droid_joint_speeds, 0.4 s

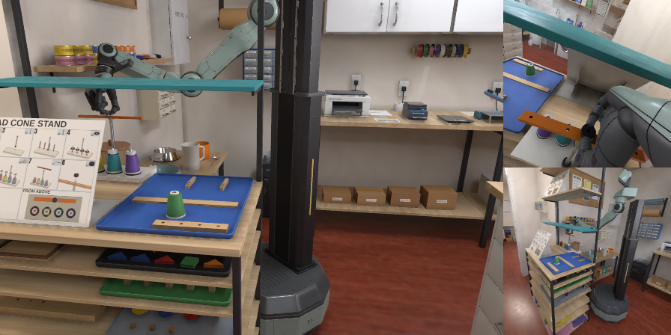R joints 28 41 75 43 -106 -45, 681 -151 1078, -14 22 -97, 79 61 3, 10, tips 22 35 129, 24 75 130, 8 54 76, -13 51 68. Torso joints 741. Base. Camera 1096 1293 1327, -57 -76 -31, -80 60 0

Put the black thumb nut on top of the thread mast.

[0.00, -0.12, 0.24, -0.09, 0.09, 0.33, 1.00, 0.000, 0.000, 0.000, 0.000, 0.003, 0.001, 0.000, 0.000, 0.000, 0.000, 0.000, 0.000, 0.000, 0.000, 0.000, 0.000]
